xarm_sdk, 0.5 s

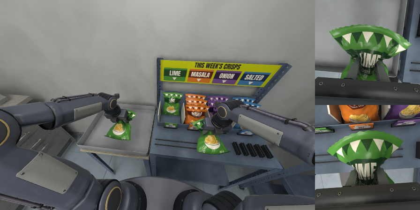R 380 -232 1041, 17 0 -98, 0 -100 0, 32. L 423 267 1018, 26 0 -97, 0 -100 0, 32. Base. Camera 53 9 1544, 71 7 -70, 10 -99 0
right.set_servo_cartesian([379.9, -232.2, 1041.2, -179.9, -10.1, -0.1])
right.set_gripper_position(246)
left.set_servo_cartesian([423.5, 266.8, 1017.9, 180.0, -15.1, 0.0])
left.set_gripper_position(247)
base.move(0.0, 0.0, 0.0)

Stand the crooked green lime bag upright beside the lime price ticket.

right.set_servo_cartesian([379.9, -231.9, 1041.5, -179.9, -10.1, -0.1])
right.set_gripper_position(219)
left.set_servo_cartesian([438.1, 199.8, 1026.1, 180.2, -19.3, -0.1])
left.set_gripper_position(222)
